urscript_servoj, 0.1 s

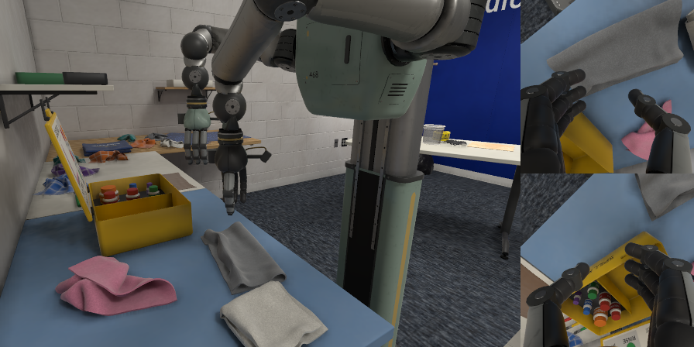R joints 112 61 -118 133 -76 2 101, 386 -280 209, 0 1 -100, 51 86 1, 45, tips 0 -32 145, 23 30 147, 0 30 147, -23 31 147. L joints 96 2 -110 107 -70 0 71, 388 -43 140, 0 1 -100, 54 84 1, 54, tips 0 37 145, 23 -35 147, 0 -35 147, -23 -36 146. Torso joints 771. Base. Camera 675 581 412, -49 -83 -28, -86 51 1
servoj([1.9503, 1.0620, -2.0515, 2.3267, -1.3343, 0.0309, 1.7558]) # right
rq_move(165) # right
set_thumb([0.000, -0.032, 0.145]) # right
set_index([0.023, 0.030, 0.147]) # right
set_middle([0.000, 0.030, 0.147]) # right
set_ring([-0.023, 0.031, 0.147]) # right
servoj([1.6757, 0.0323, -1.9213, 1.8656, -1.2171, 0.0041, 1.2414]) # left
rq_move(146) # left
set_thumb([0.000, 0.037, 0.145]) # left
set_index([0.023, -0.035, 0.147]) # left
set_middle([0.000, -0.035, 0.147]) # left
set_ring([-0.023, -0.036, 0.146]) # left
set_torso([0.771])
set_base([0.000, 0.000, 0.0000])

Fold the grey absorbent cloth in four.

servoj([1.9842, 1.1201, -2.0864, 2.3086, -1.3442, 0.0327, 1.6262]) # right
rq_move(163) # right
set_thumb([0.000, -0.033, 0.145]) # right
set_middle([0.000, 0.031, 0.146]) # right
set_ring([-0.023, 0.030, 0.147]) # right
servoj([1.6234, -0.0463, -1.9157, 1.7894, -1.2243, -0.0266, 1.3896]) # left
rq_move(145) # left
set_index([0.023, -0.036, 0.147]) # left
set_ring([-0.023, -0.036, 0.147]) # left
set_torso([0.772])
